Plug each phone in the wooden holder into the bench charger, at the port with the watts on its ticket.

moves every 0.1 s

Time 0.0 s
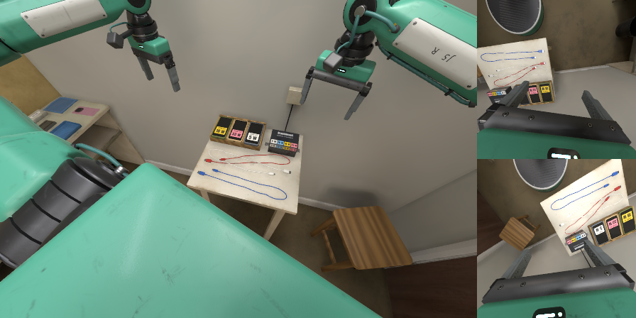C554 R555580346499600500417499555110e613545275 L437582380500600500416500555110e366538321

R500499498 L500499498
hold
L499502499500498500500
L498506500500494500500
L498510501500490499500e500510503
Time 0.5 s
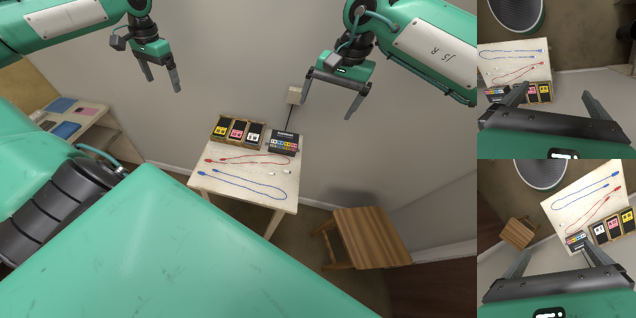C554 R555580346499600500417499555110e613545275 L437584381500600500414500550110e366539321

L498515502500487499500e500514504
L498520504500483499500e501518506
L499524505499479500500e500523507
L500529505499476500500e501527508
L501533504499474499500e501530507
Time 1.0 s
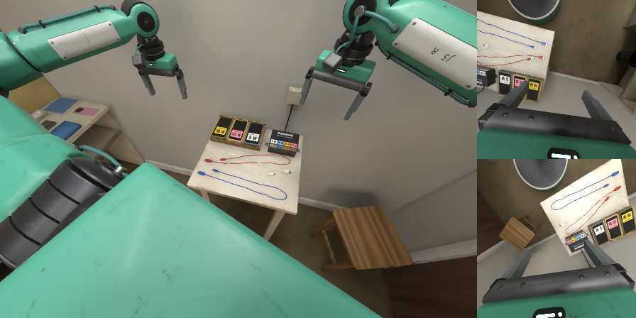C554 R555580346499600500417499555110e613545275 L437597384502600499401502517110e366548323

L502537504499471499500e503531508
L505539504498470500500
L509543503498468501500
L513545502498467501500
L516547501499466501500e511539510
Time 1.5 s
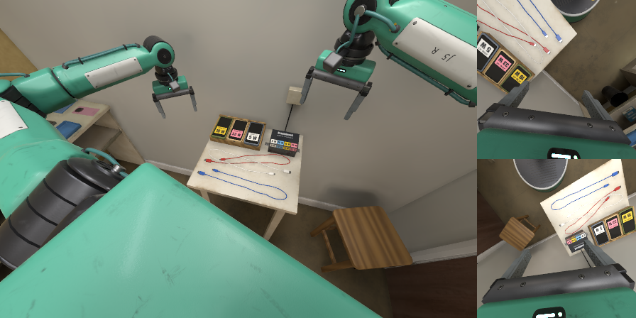C554 R555580346499600500417499555110e613545275 L441619387503600496408501461110e369565327

L519547499499466501500e513536510
L522545498499467502500e516536511
L525545496499467502500e518537511
L528543495500469502500e520535511
L530541493500470502500e521534510
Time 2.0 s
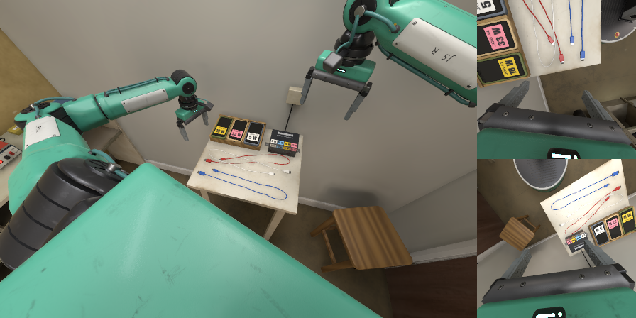C554 R555580346499600500417499555110e613545275 L453643386502600495445497417110e376583332

L532538492500471502500e523532510
L532534491501473501500e523529509
L532531491501475501500e522526508
L531528490501477501500e523524508
L529523490502480501500e522521507
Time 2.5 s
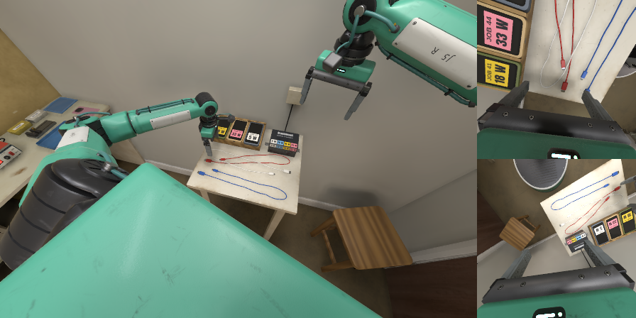C554 R555580346499600500417499555110e613545275 L468660382501600496484497401110e388597337

L527520490502482501500e520518506
L524516491502485501500e519515506
L520513493501487500500e516512505
L517510493501490500500e513510504
L513507495501493500500e510507503
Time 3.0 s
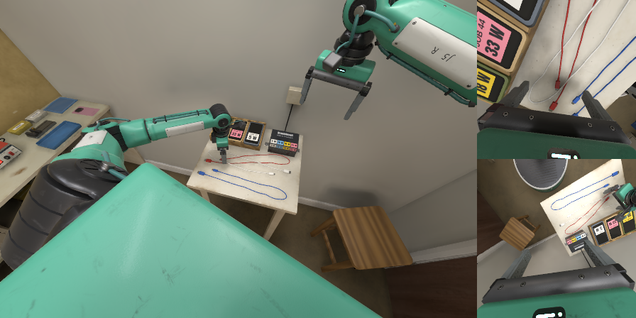C554 R555580346499600500417499555110e613545275 L479669379500600499510499401110e396604339

L508504496501496500500
hold
hold
hold
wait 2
L501498498
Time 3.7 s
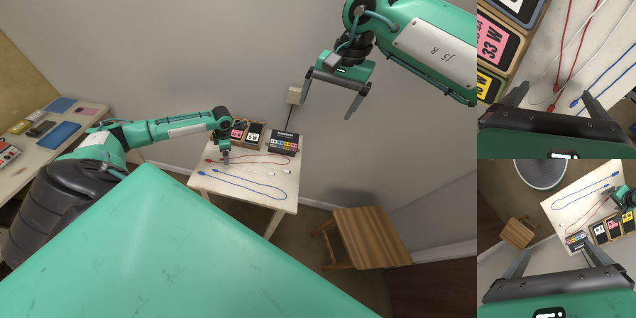C554 R555580346499600500417499555110e613545275 L481670378500600500514500401110e397605339

L501498497
hold
L500498498
hold
L500499499500499500460
L500501499500499500460
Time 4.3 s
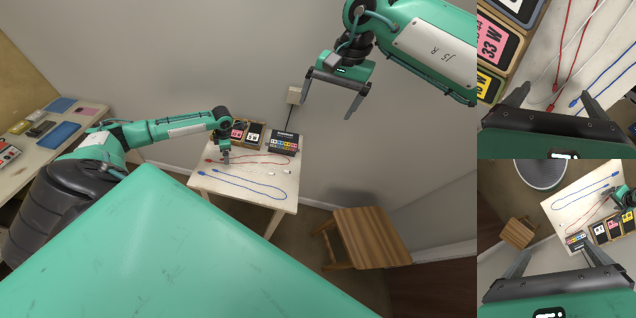C554 R555580346499600500417499555110e613545275 L482670378500600500514500401094e397605339

L500503500501499500460
L501506500501500500460
L502508500500500500460
L503509500500500500474
L504510500
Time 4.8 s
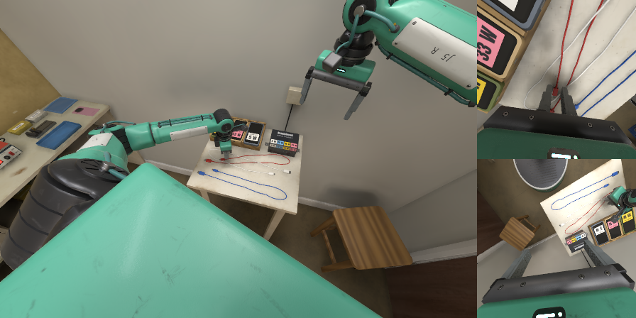C554 R555580346499600500417499555110e613545275 L482673378500600500515500401018e398607339

L503510499
L502509499
L501508499
L501508499
L500506499
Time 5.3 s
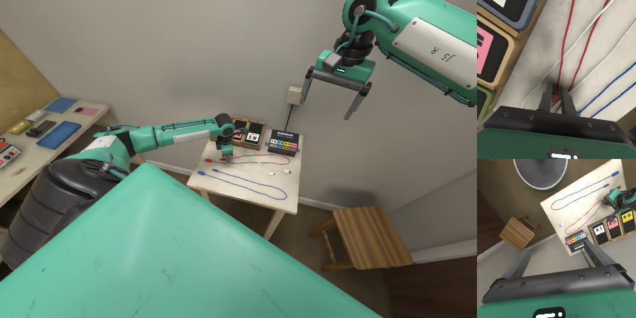C554 R555580346499600500417499555110e613545275 L483679378500600500515500401018e400609338

L498504498
L496502498
L493501498
L492499498
L491499498
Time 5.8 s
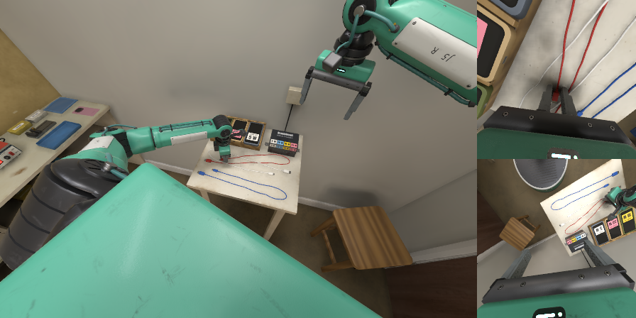C554 R555580346499600500417499555110e613545275 L480680378500600500515500401018e398609338

L493500498
L495501498
hold
L498502498
L498502498500500501482
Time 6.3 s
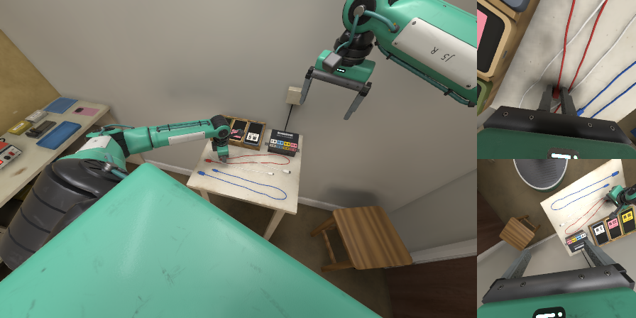C554 R555580346499600500417499555110e613545275 L479681378501600500515500401018e396608337

hold
hold
L498502499500500500500
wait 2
L499501499
L499495499500502501500
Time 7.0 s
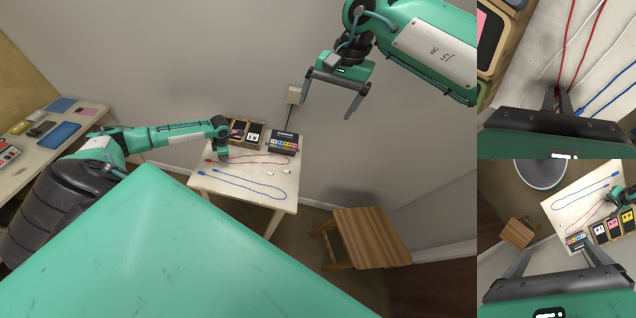C554 R555580346499600500417499555110e613545275 L478681378500600500515500401011e396608337

L498489499500505500500
L498483501500517500500
L496481502500529500500
L495482504500537500500
L493485506500539500500e496484507
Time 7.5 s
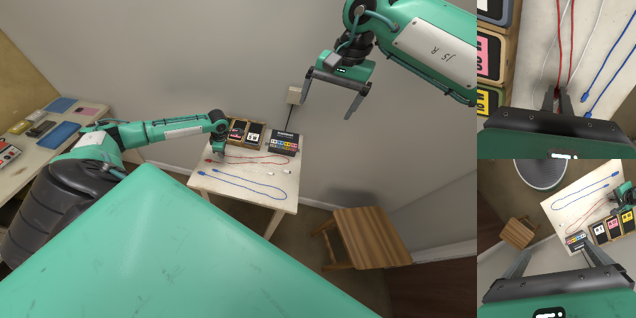C554 R555580346499600500417499555110e613545275 L477674379500600500485500401011e394603339

L492489507500541500500
L491491509500541500500
L492493509500542500500
L492494509500541500500
L492496510501541500500
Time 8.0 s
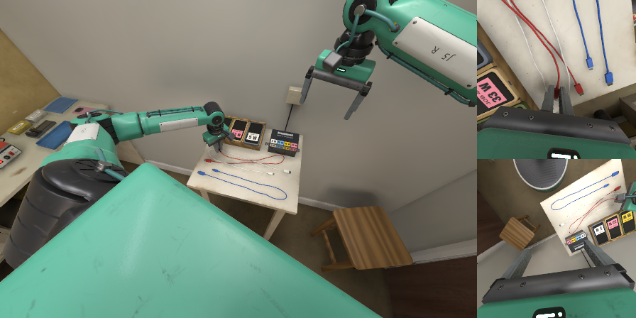C554 R555579346499600500417499555110e613545275 L473670383500600500422500437011e392596341

L491498511501541500500
L491499512500541500500
L492499513500540500500
L493501514500535500500
L495502513501528500500
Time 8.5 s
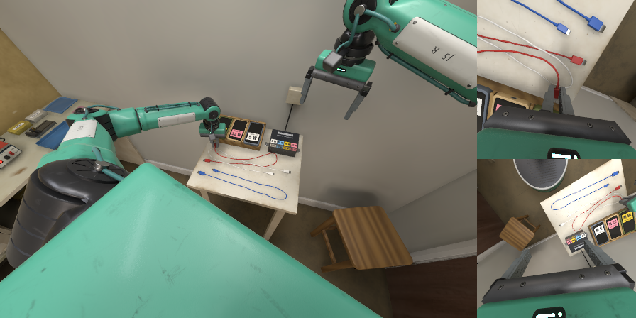C554 R555579346499600500417499555110e613545275 L468669390500600500400500504011e392594342

L498503511501518500500
L500502508501509500500
L501501504
Le504499503
hold
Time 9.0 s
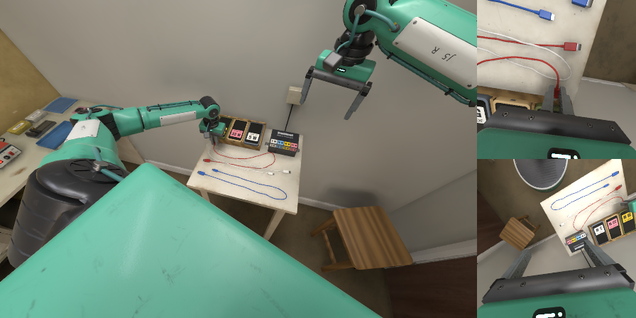C554 R555579346499600500417499555110e613545275 L468671395500600500404500527011e393594342

L500498499500500500500
hold
hold
L501499502
L502499505500501500500
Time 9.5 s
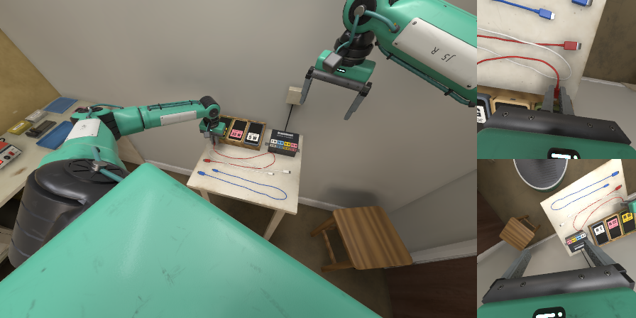C554 R555580346499600500417499555110e613545275 L468671396500600500404500527011e394594343

L502498507
L502498508
L502499507
L502499506
L502499506
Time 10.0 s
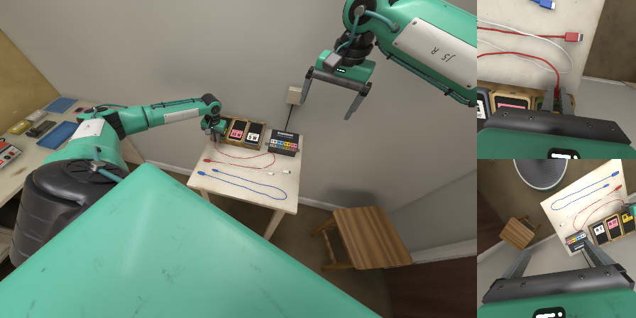C554 R555580346499600500417499555110e613545275 L469671400500600499404500527011e397595344

L503499508
L503499509
R501500500 L503499508
L502499507
L502499506502500500500
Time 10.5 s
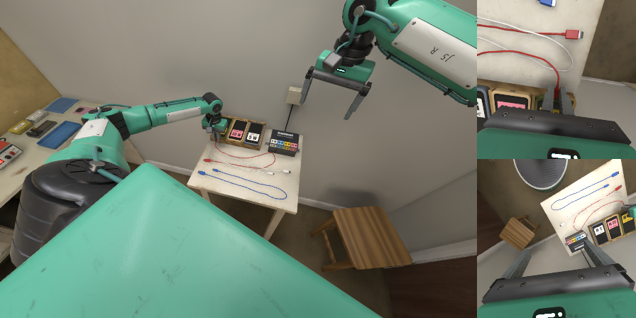C554 R555579346499600500417499555110e613545276 L469671402500600498404500527011e399596346

L501499504
L500499501
L500499498
L500499497
L500499497
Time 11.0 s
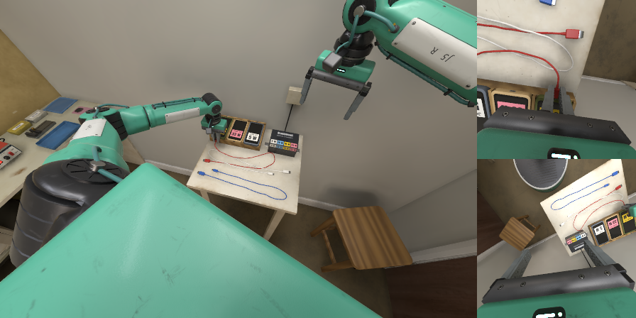C554 R555580346499600500417499555110e613545275 L469671400500600500404500527011e397595344

hold
hold
L500499497500500500511
hold
hold
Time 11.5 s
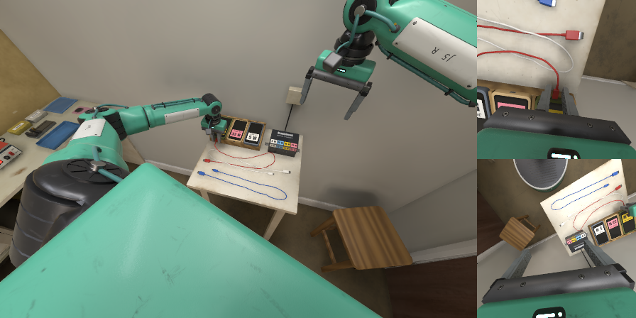C554 R555580346499600500417499555110e613545275 L469671400500600500404500527022e397595344

L500498499
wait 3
L503491498500501500500
L508483495500503500504
L526480486500509500500
L544484476500516500500
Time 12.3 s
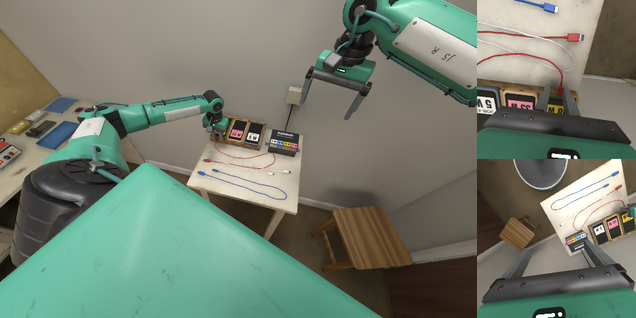C554 R555580346499600500417499555110e613545275 L471667399500600500405500530026e398595345

L556489471500523500500
L559492469500528500500e535511513
L558495470500531500500e539510513
L556497470500533500500e541510512
L556499470500534500500
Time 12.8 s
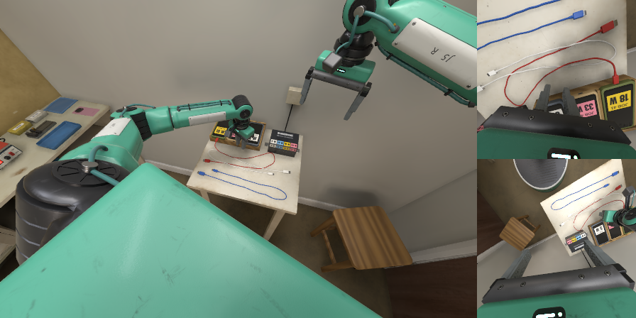C554 R555580346499600500417499555110e613545275 L500663385499600500429500570026e416600351

L556500470500534499500
L557501470500534499500
L557502470501533500500
L558505469501531500500
L557507470500529500500e555505501
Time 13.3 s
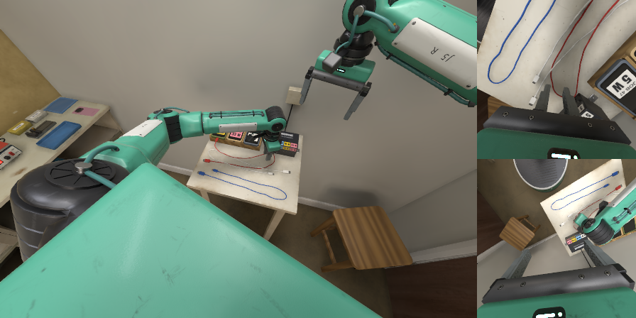C554 R555580346499600500417499555110e613545275 L532665368500600500487500599026e440605354

L551510473500523500500
L542511478500517499500
L527512484500510499500
L514510492500505500500
L505507497
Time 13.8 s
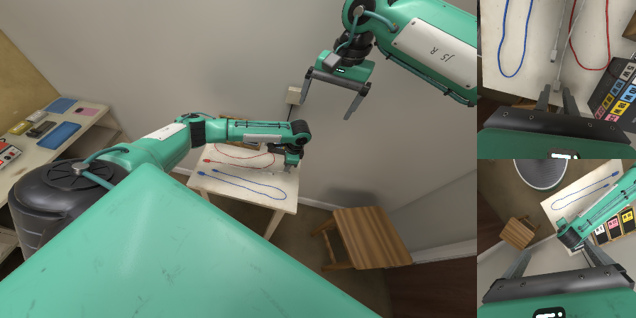C554 R555580346499600500417499555110e612545275 L550670359500600500514500599026e458608353

hold
L499499499
hold
L500500499500500499497
L501506500
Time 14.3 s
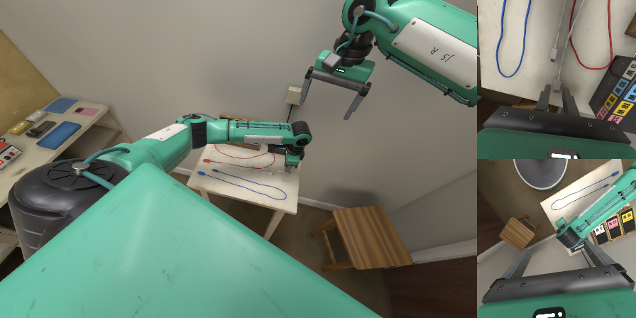C554 R555580346499600500417499555110e612545275 L551672359500600500515500599023e458608352

L501512500
L501515500
L500516500501499500500
L500513500
L500509499
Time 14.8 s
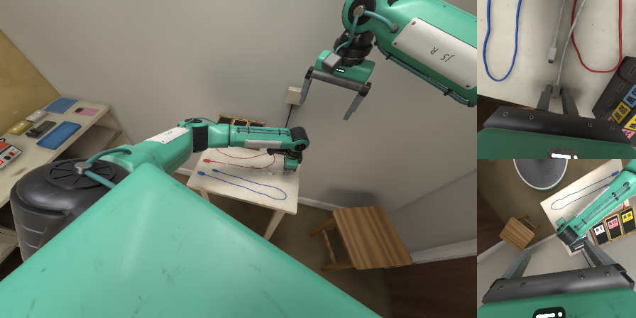C554 R555580346499600500417499555110e612545275 L551679359500600500514500599023e459611350

L500504499
L500503499
hold
hold
L500500499500500500477
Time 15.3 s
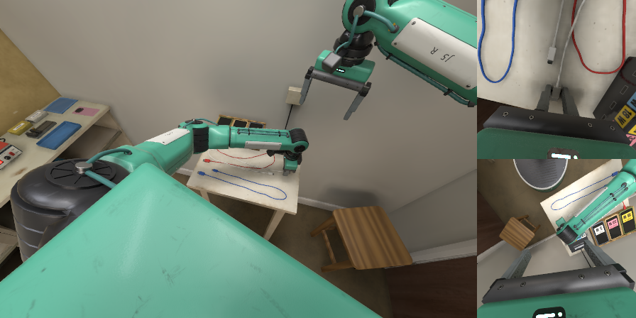C554 R555580346499600500417499555110e612545275 L551681359500600500514500599023e460612350

hold
hold
hold
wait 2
L499492499500498500500
L497485500500494500500
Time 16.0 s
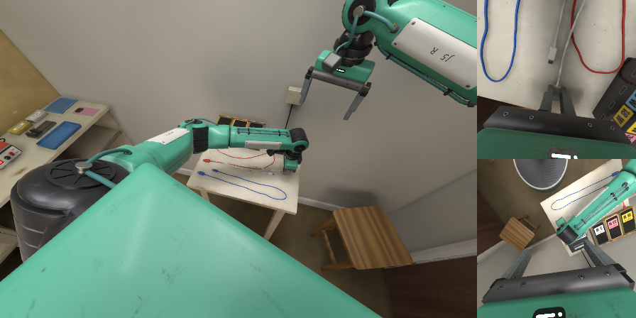C554 R555580346499600500417499555110e612545275 L551679359500600500512500599015e459612350

L493479505500483500500
L487479509500470500500e488496504
L483483512500462500500e485498503
L483489514500459499500
L483494515500458500500
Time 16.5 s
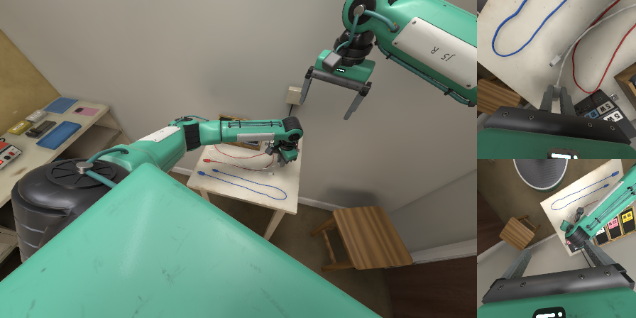C554 R555580346499600500417499555110e612545275 L544671365501600500455500589015e452611352

L483497516500457500500
L483499517500457500500
L484501518500459500500
L487502519500465500500
L491504518500472500500e499502499
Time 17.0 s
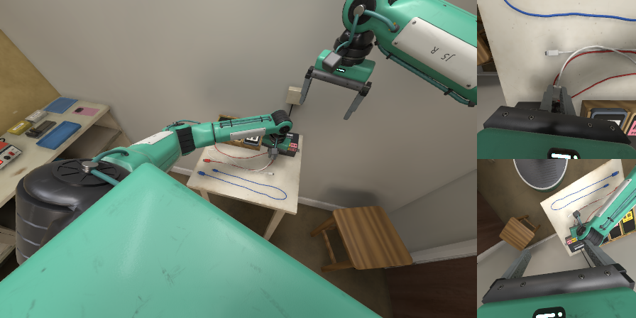C554 R555580346499600500417499555110e612545275 L536672375501600500408500539015e447614349

L495504516500482500500
L499504511501491500500
L500502506
L500500501500499500500
hold
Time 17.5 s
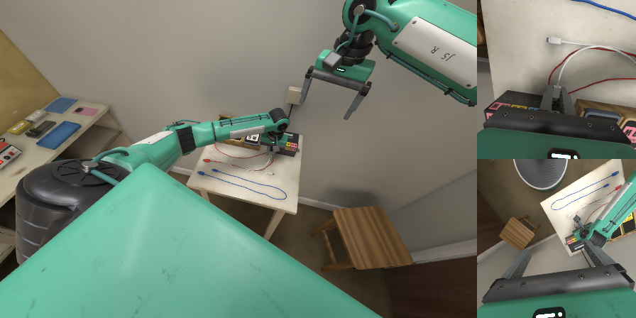C554 R555579346499600500417499555110e612545275 L535673379500600500404500527015e447614349

hold
L502499500
L503498502
L503498505
L503498507
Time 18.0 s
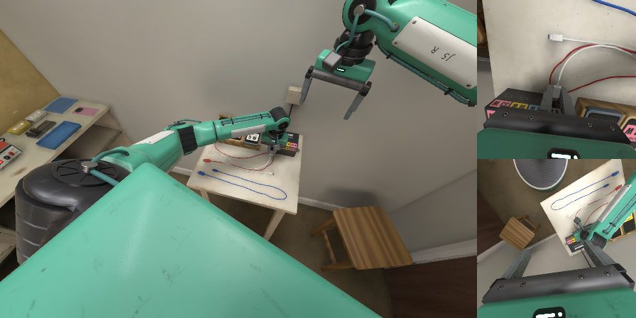C554 R555579346499600500417499555110e612544275 L536673381500600500404500527015e448614350

L503499507
L502499506
L502499507
L503499509
L504499510
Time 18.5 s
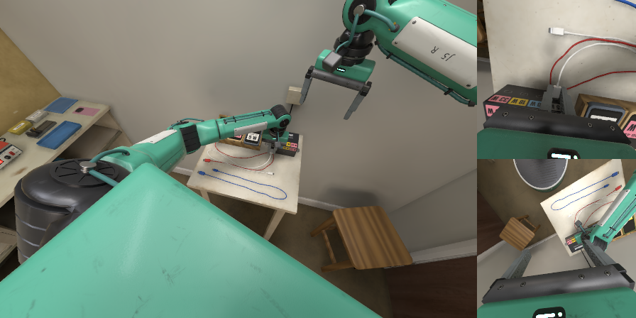C554 R555579346499600500417499555110e613545276 L537673384500600499404500527015e451613351

L504499512502499499500
hold
hold
L501499504
L500499500
